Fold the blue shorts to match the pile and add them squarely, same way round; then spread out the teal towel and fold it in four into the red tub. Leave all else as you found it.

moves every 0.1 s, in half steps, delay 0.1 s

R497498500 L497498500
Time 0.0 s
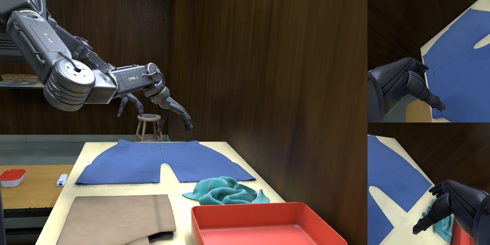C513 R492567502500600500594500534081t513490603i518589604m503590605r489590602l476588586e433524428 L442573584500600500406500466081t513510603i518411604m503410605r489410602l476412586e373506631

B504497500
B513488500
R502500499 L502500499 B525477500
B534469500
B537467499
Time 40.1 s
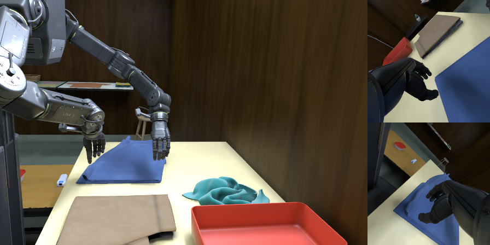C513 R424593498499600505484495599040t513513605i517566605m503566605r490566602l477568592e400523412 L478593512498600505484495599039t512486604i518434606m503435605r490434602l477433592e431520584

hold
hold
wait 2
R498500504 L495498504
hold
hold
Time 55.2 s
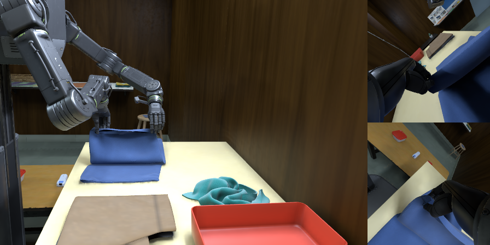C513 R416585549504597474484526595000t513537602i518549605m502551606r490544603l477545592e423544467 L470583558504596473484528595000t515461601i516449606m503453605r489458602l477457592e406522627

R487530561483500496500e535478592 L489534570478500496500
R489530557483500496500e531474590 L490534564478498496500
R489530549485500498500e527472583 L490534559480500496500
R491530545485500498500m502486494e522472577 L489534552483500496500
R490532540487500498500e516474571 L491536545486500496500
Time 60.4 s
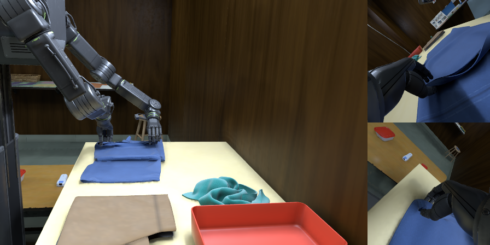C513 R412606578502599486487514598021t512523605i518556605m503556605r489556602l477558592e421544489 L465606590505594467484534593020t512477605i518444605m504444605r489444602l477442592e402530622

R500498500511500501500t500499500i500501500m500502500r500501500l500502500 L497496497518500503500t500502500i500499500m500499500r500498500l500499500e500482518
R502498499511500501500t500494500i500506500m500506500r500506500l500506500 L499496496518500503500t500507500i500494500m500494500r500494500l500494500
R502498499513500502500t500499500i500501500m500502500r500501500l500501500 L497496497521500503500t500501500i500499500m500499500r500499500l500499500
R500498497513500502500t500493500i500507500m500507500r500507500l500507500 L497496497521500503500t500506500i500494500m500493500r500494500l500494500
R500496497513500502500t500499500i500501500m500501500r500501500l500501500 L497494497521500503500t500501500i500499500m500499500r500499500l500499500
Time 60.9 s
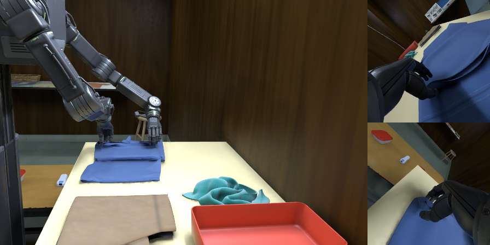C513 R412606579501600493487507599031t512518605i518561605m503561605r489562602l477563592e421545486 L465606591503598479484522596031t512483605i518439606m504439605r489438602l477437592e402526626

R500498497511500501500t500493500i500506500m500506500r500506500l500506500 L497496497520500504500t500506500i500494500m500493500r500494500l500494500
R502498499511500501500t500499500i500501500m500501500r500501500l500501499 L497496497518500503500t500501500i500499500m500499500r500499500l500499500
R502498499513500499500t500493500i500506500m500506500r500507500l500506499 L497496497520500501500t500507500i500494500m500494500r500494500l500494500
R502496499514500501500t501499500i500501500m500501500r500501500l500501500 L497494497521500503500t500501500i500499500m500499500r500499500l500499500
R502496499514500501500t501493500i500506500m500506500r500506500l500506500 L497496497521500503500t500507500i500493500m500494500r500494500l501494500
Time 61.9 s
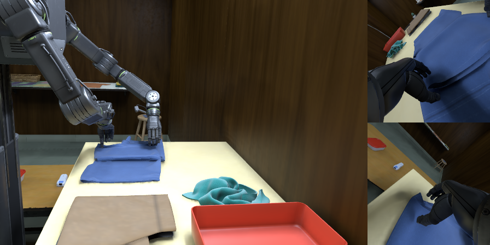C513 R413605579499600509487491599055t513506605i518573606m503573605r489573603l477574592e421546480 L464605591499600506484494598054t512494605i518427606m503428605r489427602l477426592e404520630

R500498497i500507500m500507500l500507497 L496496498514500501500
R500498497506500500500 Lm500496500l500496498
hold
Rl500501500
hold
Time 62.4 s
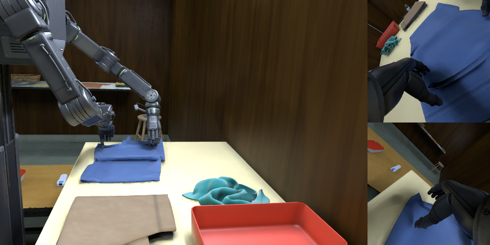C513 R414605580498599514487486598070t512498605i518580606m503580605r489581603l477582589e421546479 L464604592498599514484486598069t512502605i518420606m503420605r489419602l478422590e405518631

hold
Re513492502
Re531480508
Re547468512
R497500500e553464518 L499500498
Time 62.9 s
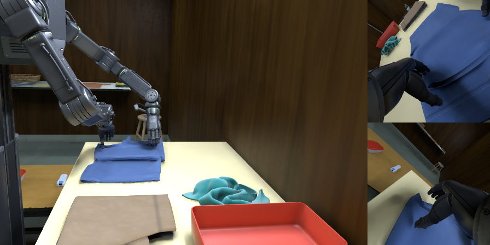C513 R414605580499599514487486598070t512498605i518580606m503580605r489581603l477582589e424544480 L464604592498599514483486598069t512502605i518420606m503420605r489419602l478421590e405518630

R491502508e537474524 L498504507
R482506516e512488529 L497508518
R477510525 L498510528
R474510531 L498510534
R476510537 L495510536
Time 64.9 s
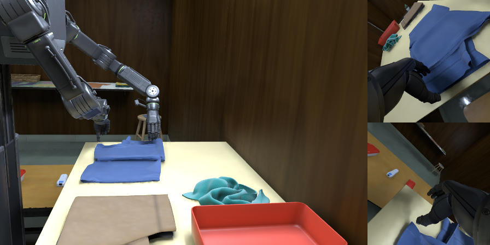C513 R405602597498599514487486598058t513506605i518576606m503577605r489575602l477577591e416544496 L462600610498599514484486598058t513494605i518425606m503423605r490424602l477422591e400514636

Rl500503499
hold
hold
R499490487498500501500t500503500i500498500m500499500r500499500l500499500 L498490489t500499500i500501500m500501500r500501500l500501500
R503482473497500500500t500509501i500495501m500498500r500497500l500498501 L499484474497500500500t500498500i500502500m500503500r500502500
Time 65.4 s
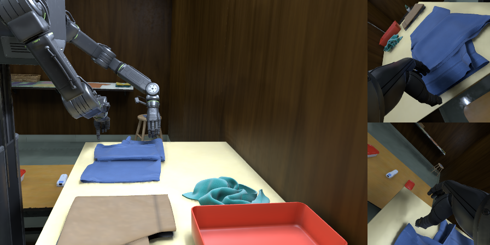C513 R405600597498599514487486598065t513501604i518578605m503578605r489579602l477579590e417544496 L462599610498599514484486598065t513499604i518422605m503422605r489422602l477422591e399514637

R508476451496498501500t500503500i500498500m500499500 L502478451496500498500t500494501i500504501m500501500
R513474430494498500500t500510500i500494500m500497500r500497500l500498501 L505476429494500500500t500497500i500503500m500502500r500502500l499500500e515496495
R518474408494498500500t500498500i500500499 L508476406494500500500t500494500i500503500r500502500l499499500e521498490
R521474389494498500500t500504500i500498500m500497500r500498500l500498501 L508476387494500500500t501487500i500507500m500504500r500503500l499500500e528500484
R523476374494498500500t500497500i500501500m500498500 L509478370494500500500t500499500i500501500m500501500l500499500e533506474
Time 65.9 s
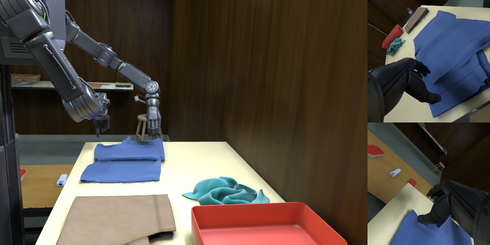C513 R407595584499599510486489598054t513507605i518573605m503575605r489575602l477576591e422545483 L463595596498599511484489598053t513492605i517428605m503425605r489425602l477425592e402513636

R524478366494498500500t500499499i500499500m500497500r500498500l500498500 L510480362493500498500t500491500i500506500m500504500r500503500l500501500e539510466
R524482363494498500500t500502500i500496500m500498500r500498500l500498500 L510484359t499505500i500498500m500502500
R524486363494498500500t500501500i500498500m500498500 L511486360493500498500t500503500i500500499m500503500r500502500l500502500
R522488370494496500500t500505500i500497500m500498500r500498500l500499500 L512488368i500498500r500502500
R520492377494496500500t501511499i500494500m500496500r500498500l500498500 L513490375493500498500t500501500i500501500m500502500r500502500l500502500
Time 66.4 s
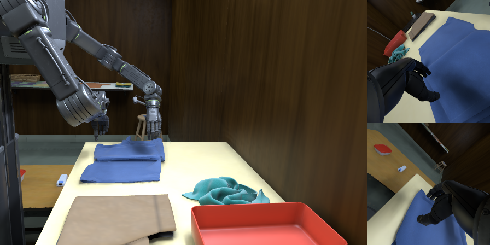C513 R412592558499600507485492599050t513509605i518570605m503572605r489572602l477574592e427541459 L466592569498600507483493598050t513491605i517429605m504429605r489428602l477427592e410516628

R518496389494498500500t500501500i500499500m500499500 L512494386l500501500
R514498398r500498500 L512496394m500502500r500502500l500501500
R512500404496500501500m500499500 L511500400496500498500t500498500i500502500r500501500e540514442
R512502407496500501500i500501500r500498500l500499500 L511500403t500490499i500505500m500503500r500502500l500501500e538512440
R512504410 L511502406t500501500i501500500m500501500r500501500l500501500e537512439
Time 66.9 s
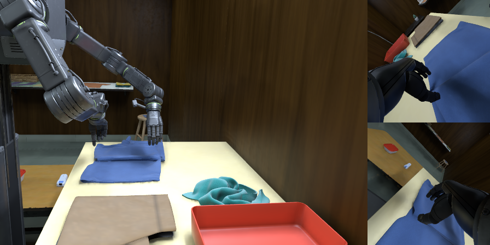C513 R416591537499600505484495599046t513510605i518569605m503569605r489570602l477571592e427533440 L469592548499600504484496599045t513489605i517432605m504431605r489430602l477428592e418519617

R512506413494500500500r500498500l500498500 L511504409497500500500t500493499i500505499m500504499r500501500l500502500e533514434
R512506413t500501500i500499500m500499500r500499500l500499500 L512506410t500503500i500499500m500501500r500501500l500501500e530514431
R512508416t500500499r500499500l500499500 L513508412496500498500t500501500l500501500e526514430
R510510417497500500500t500506500i500497500m500498500 L513510414i500498500r500501500
R510514420497500500500t500502500i500498500r500498500l500499500 L512510416t500501500i500501500r500502500l500501500
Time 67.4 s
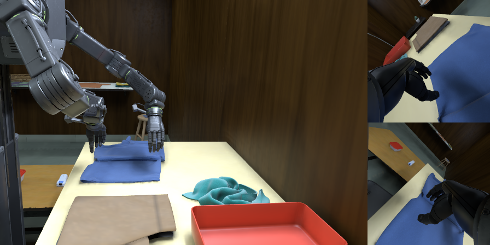C513 R419593520500600503484497599044t513511604i518568605m503568605r489568602l477570592e425525427 L472593530499600502484497599043t513488605i518433605m504433605r489432602l477430592e424522604

R508516421t500506500i500497500m500498500 L513512417497500497500i500501500m500501500l500501500
R508518424497500500500t500499500i500499500l500498500 L513514417i500500501r500502500l500502500
R507520425497500500500t500499500l500499500 L513518420496500498500t500495500i500502500m500502500l500501500
R506520431496500498500 L512518426t500499500i500501500m500501500
R504514449 L508514448
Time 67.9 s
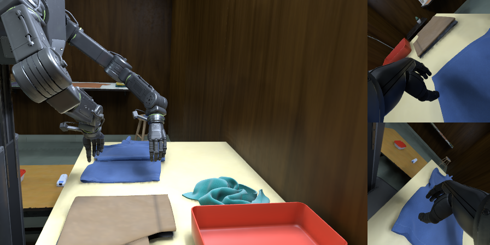C513 R421596505500600501484499599040t513513605i518566605m503566605r489567602l477568592e422516418 L475597514499600501484499599039t513486605i518435605m504434605r490434602l477432592e427525588

R502508472497500500500 L505506472
hold
hold
hold
hold
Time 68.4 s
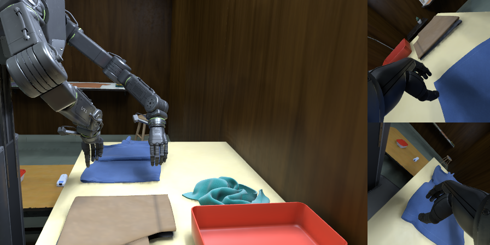C513 R421598501500600500484500599040t513513605i518566605m503566605r489567602l477568592e421515416 L476598510500600500484500599040t512487605i518435605m504435605r490434602l477432592e427526583

hold
hold
R495498504 L497500503
hold
R497500505
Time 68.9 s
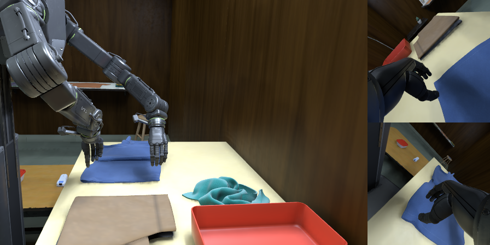C513 R421598501500600500484500599040t513513605i518566605m503566605r489567602l477568592e421515416 L476598510500600500484500599040t512487605i518435605m504434605r490434602l477432592e427526583

hold
L497498503
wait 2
R497520503 L499520498
R497540503503500500500 L500540494
R497552503 L499552490
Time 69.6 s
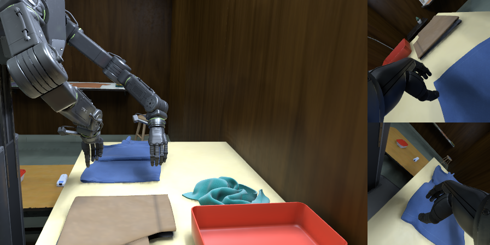C513 R421599502500600500484500599040t513513605i518566605m503566605r489567602l477568592e421516417 L476599510500600500484500599040t512487605i518435605m504434605r490434602l477432592e427527581

R498550501 L499550490
R497542500 L499542493
R497536500 L499534498
R497528503 L498528501
R497524503 L497522503
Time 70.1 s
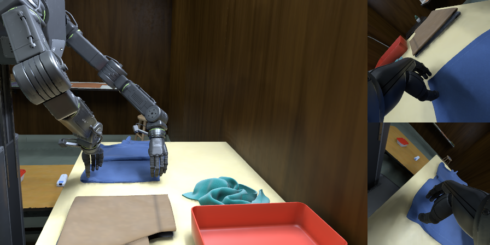C513 R421608502500600502484498599040t513513605i518566605m503566605r489567602l477568592e422520420 L476608509499600500484500599040t512487605i518435605m504434605r490434602l477432592e424530573

R497518503 L497518503
R497512503 L497512500
hold
L497504503
hold
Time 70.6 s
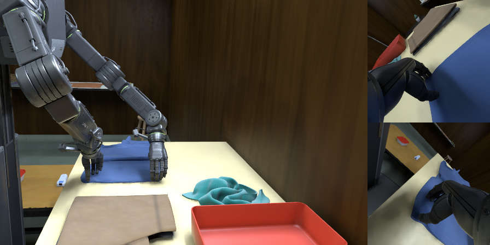C513 R421611502500600501484499599041t512512604i518566605m503566605r489567602l477568592e422521422 L476611509500600500484500599040t512487605i518435605m504435605r490434602l477432592e423530570

Lm500499500
Rt501501500 Li500499500
hold
R498504501t501505500i500498500m500498500r500495500l500496500 Lt500496500i500502500m500500501r500504500l500504500
Rt501515498i500492499m500496499r500493500l500494500 L497504505t501486498i500507499m500503500r500506500l500506500
R498504504t502529493i500485497m500492498l500494500 L497504508t502474493i500514497m500507499l500506500
R497504505t504541484i499478494m500488497r500496500l500495500 L496504511t504462484i500521494m500512497r500505500l500505500
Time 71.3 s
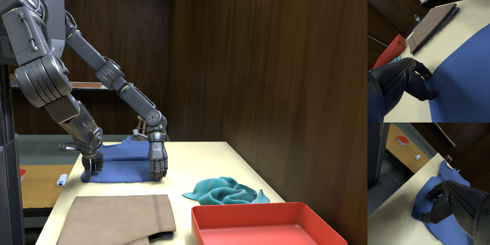C513 R421611502500600501484499599025t513523603i518559604m503562604r489561602l477563592e422521422 L476611509500600500484500599026t513477603i518440604m504438604r490439602l477437592e423530570

R498504507t504533485i499481494m500488497r500495500l500495500 L496502511t504467484i499520494m500512497r500505500l500505500
R497500505t502514494i500488497m500491499r500493500l500493500 L496500511t502484493i499513497m500508499r500506500l500506500
R497500505t501502501i500491498m500495500r500493500l500493500 L496500511t501496500i499509498r500506500l500506500
R495500507t500497503i500493499m500497501r500494500l500494500 L496500511t500501502i500507499m500503501r500506500l500505500
Rt500495503i500494499r500495500l500495500 L496502511t500503503i500506500r500505500l500505500
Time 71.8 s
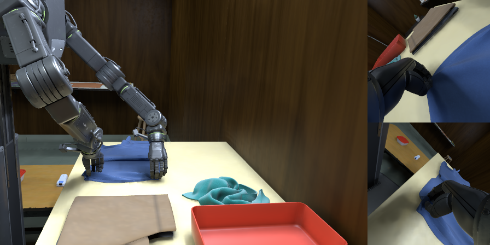C513 R421611503500600502484498599000t514541598i517553604m503552604r489552603l477554592e422522422 L476611510500600500484500599000t514459598i517449604m503447604r490447602l477445592e423531572

R497502508t499493504i500496500r500496500l500496500 L496502511t500506504i500504500r500504500
Rt500493503 L496502511t500504503i500505499r500503500l500503500
R497502508t499494502i500498500r500498500l500498500 L496504514t500505502i500504499m500502500r500503500l500503500
Rt500502500i500496499m500499500r500498500l500498500 L496504514t500498500i500506498m500503500
R498502507t501507498i500495499m500498500 L496504514t500496499i500507498m500504499
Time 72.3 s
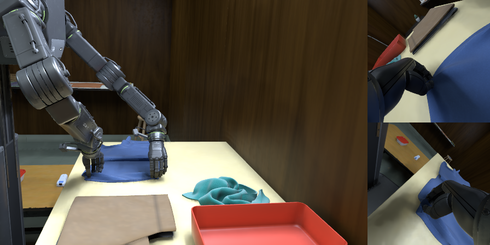C513 R421611504500600501484498599004t513533602i518549604m503550604r489548603l476549592e422523423 L476611512500600500484500599001t514462600i517450604m503448604r490452602l476450592e423531574

R498502507t502517493i499491497m500495499 L495504512t501487494i500512496m500506498
R497502508t504526486i499485493m501492497 L495504512t503479488i499517493m501509497r500501500l501501500
Rt505529482i499482491m501491496r500499500l500499500 L495504512t503476485i499520491m501510496
R497502508t505529481i500481491m501491496r500498500 L496504514t504475484m501510496r500502500l500502500
Rt505529481l500498500 L498504513i501522491m500511496
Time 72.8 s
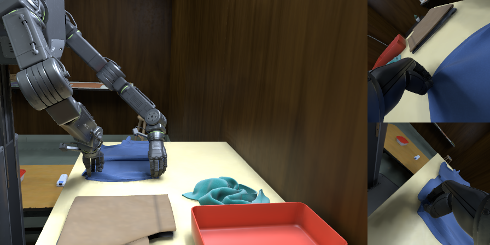C513 R420611505500600502484498599000t513536601i517549604m504548604r489546603l476548592e422523423 L475611513500600500484500599000t515460600i517450605m504449605r490453602l477452592e423531576

R498502507t505529481i499480491m500491496 L498504513t503475483i499522490m500511495r500502500l500502500
Rt506529481r500499500 L496504511t503475483i498523490m500512495l500502500
R498502504i500479490m500490496l500499500 Lt503474483i498523489r500502500l500502500
Rt505529481r500498500
Rl500499500 Li498524489m501512495l500501500
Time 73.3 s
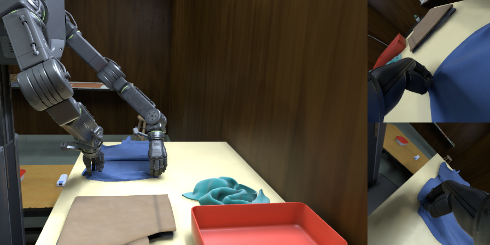C513 R420611506500600502484498599000t513538601i519548605m503548604r489544603l476546592e422524424 L475611514500600500484500599000t515459600i518450605m503451605r490456602l477455592e423531577

Ri497479490m501489495 Lr500501500
Rt505529481l501499500 Lt503474482
Li498525488r500501500l500501500
Lm501512494
Ri497478489 Lt503473481
Lr500501500
R498502501 L497504505
R497492503 L498496507e506494510
R497482505 L497486508l500501500e508490522
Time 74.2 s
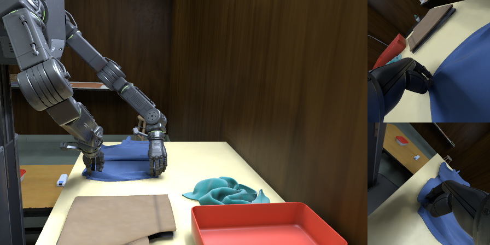C513 R420611506500600502484498599000t513538601i519549605m504548605r489543603l477545592e422524423 L475611514500600500484500599000t515459601i518450606m501453605r490458602l476456592e423531577

R495472510 L496474511
R496464514499500498500m500488495l500499500 L495464512i499526488
R494460518497500500500 L496458514
R493458519r500499500 L496456517r500501500
R494456524496500498500 L496456522497500500500t503473481
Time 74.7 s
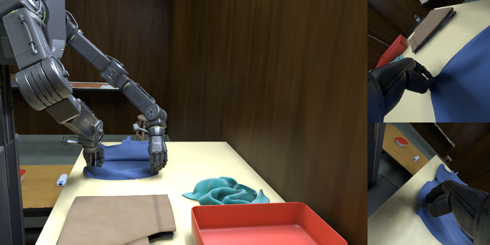C513 R420605508500600501484499599000t513538601i519549605m505548605r489543603l477544592e421523422 L475606516500600500484500599000t515458600i517450606m502457603r490458602l476457592e425528585

R495456528496500498500 L494454527494500500500i499527487
R493454535494500500500 L493450535l501501500
R493452543494500500500e520506523 L491448542494500500500m502508496
R491448550494500500500 L491444550494500500500t503472481r500501500
R491450550493500498500 L491446553494500500500
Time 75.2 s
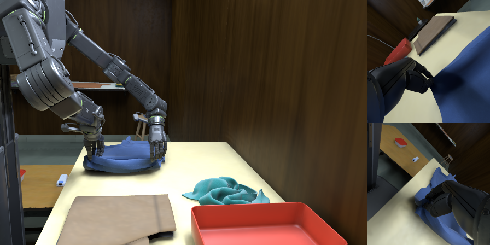C513 R419597514500600497484503599000t513538601i519549605m505548605r489542603l477544592e423524425 L474596522501600498483502599000t516458601i518450606m503458603r490459602l477458592e424525597

R492462539 L493460541494500500500
L494476524
Lm501508496l500501500
hold
Lt502472480
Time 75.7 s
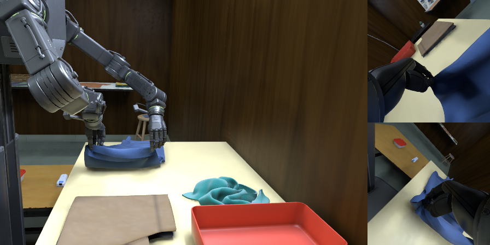C513 R418591519501600495484505599000t513538601i519549605m505548605r489542603l477544592e425525428 L473590528501600495483505598000t517458601i518449607m504457604r490460602l477458592e423523604

Lt502472480
Li497528486
hold
R498492510 L496492511497500500500
R495478525497500500500 L495480525
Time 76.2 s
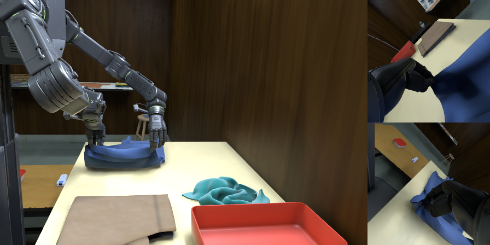C513 R418591519501600495484505599000t513538601i519549605m505548605r489542603l477544592e425525428 L473590528501600495483505598000t518458601i519449607m505457604r490460602l477459592e423523604

R493468541494500500500 L493470541493500498500
R491464550493500498500 L491464550492500499500e484484551
R491468553493500498500 L489468555490500498500e481486554
R491470553493500498500 L490472556492500499500
R489476552494500500500 L490478556492500499500
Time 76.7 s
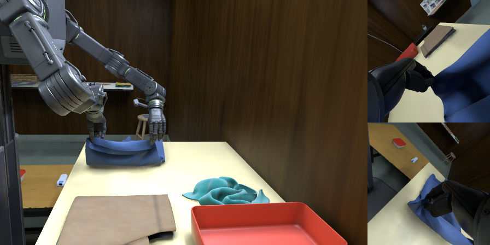C513 R417585528501600491484509598000t513538601i519549605m505548605r489542603l477544592e429529436 L472584537502599490483511598000t518458601i519449607m505457604r490460602l477459592e419521614

R491480553494500500500 L490480556492500499500
R489486555494500500500 L490486556492500499500
R490490556493500498500 L489490557492500499500
R489494557 L490496559490500498500
R489500560493500498500 L489502560487500498500
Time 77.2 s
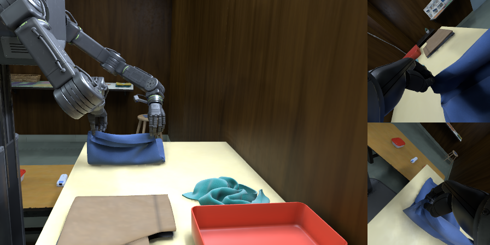C513 R416582539502599486484514598000t513538601i519549605m505548605r489542603l477544592e433533449 L470582548503599484483516597000t518458601i519449607m505457604r490460602l477459592e413520622

R487506561493502498500 L490508564485500498500
R487514564493502498500 L490514567485500498500
R487518564493502498500 L488520569485500498500
R487522564493502498500 L488524569485500498500
R487526561493502498500 L488528566485500498500
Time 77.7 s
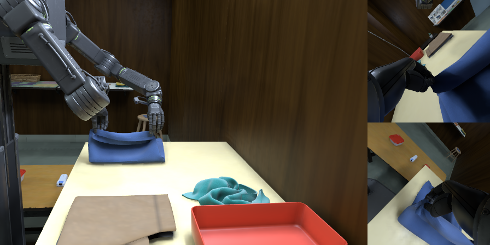C513 R413585551503598481485519597000t513538601i519549605m505548605r489542603l477544592e433538464 L469584561504596474484527595000t518458601i519449607m505457604r490460602l477459592e404523627

R487528559493502498500 L489528560485500498500e476514505
R489528552 L491528553486500496500
R490528546496500498500 L492530549487500498500
R491530542496502498500 L491530545490500498500
R490532538 L491532542492500499500
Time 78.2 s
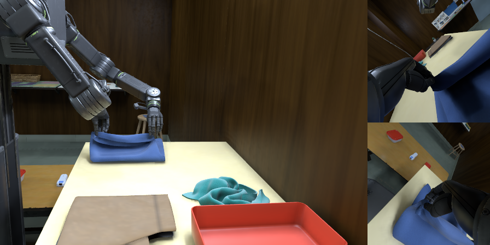C513 R412591562503597477486523596000t513538601i519548605m505548605r489542603l477544592e430540477 L467590572506593464484536592000t518458601i519449607m505457604r490460602l477459592e400526628

R493534535 L493534538492500499500
R493534532499502498500 L493536535492500499500
R494536529 L495538531490500498500
R494538524497502500500 L492540528493500498500
R494532518 L494534521493500498500
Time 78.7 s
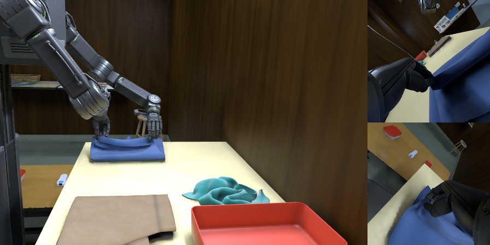C513 R410598568503597475487525596000t513538601i519548605m505548605r489542603l477544592e427542484 L466597579507591458485542589000t518458601i519449607m505457604r490460602l477459592e399530624

R496520511
hold
hold
hold
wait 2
R499500496
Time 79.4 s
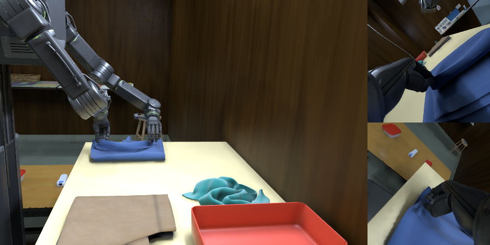C513 R410601570503597474488526596000t513538601i519548605m505548605r489542603l477544592e425542486 L466600580507590457485544589000t518458601i519449607m505457604r490460602l477459592e400532622

R500500494 L500498497
hold
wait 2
R499500498 L500500500
R501508504 L502508506
R504518510 L505518512
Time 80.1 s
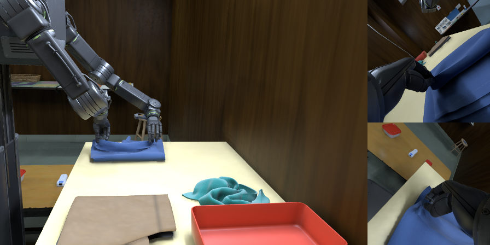C513 R410601570503597474488526596000t513538601i519548605m505548605r489542603l477544592e425542486 L466600580507590457485544589000t518458601i519449607m505457604r490460602l477459592e401532621

R505526515 L507524515
R506526516 L507524518
R505522515e482508519 L507520515
R504516510t505529481e479510513 L505514512
R500510506504500499500t503522488i497483493m499491496r500501500l500501500 L501508507504500499500t499480488i497523491m499505497r500498500l499498500
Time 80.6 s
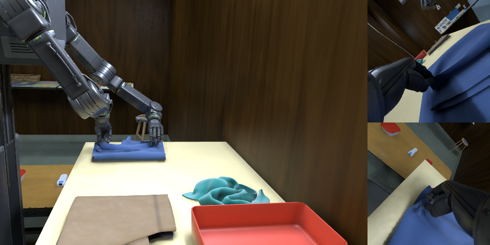C513 R412605573503597474487526596000t513538601i519548605m505548605r489542603l477544592e423543489 L468605584507590456485544588000t518458601i519449607m505457604r490460602l477459592e405533616

R500502503507500499500t501504499i498494498m499498499r500506500l499505500 L500502503508500501500t497497498i498512495m498500499r500494500l500495500
R498500501508500501500t500491503i499501500m499503500r500507500l500508500 L498498501511500501500t495513503i498502498m498493501r500492500l500490500
R500498500508500501500t501489503r500507500l500506500 L497496500511500501500t495512503i499504498m499494501l500494500
R500498500510500502500t501486503i501503500m500506500r500507500l500507500 L497496500510500502500t495519504i499499499m499488502r500492500l500491500
R499496498511500501500t500491501i501502500m500503500r500503500l500503500 L497496500510500502500t497510502i500499500m500494501r500496500l500496500
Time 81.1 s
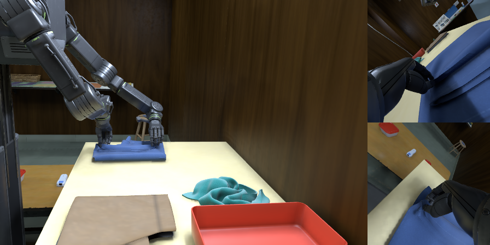C513 R412606574503598478487522597007t513531604i517550605m503550605r489549603l477551592e422544488 L468606585507592461485539591003t514468604i518451605m503452605r490453602l477451592e405532618

R499496498511500501500t500493500i501505500m500505500r500506500l500506500 L499496498510500502500t499508500i500493500m500493500r500492500l500493500
R499496498511500501500t500499500i500502500m500501500r500502500l500503500 L499496498511500501500t500500499i500497500m500499500r500497500l500497500
R499496498511500501500t500497500i500506500m500505500r500506500l500506500 L497496497510500502500t501504500i500493500m500495500r500493500l500493500
R500496497511500501500t500499500i500503500m500502500r500503500l500503500 L497496497511500501500t501501500i500497500m500498500r500498500l500497500
R500496497511500501500t500495500i500506500m500506500r500506500l500506500 L499494496511500501500t500506500i500493500m500494500r500493500l500493500
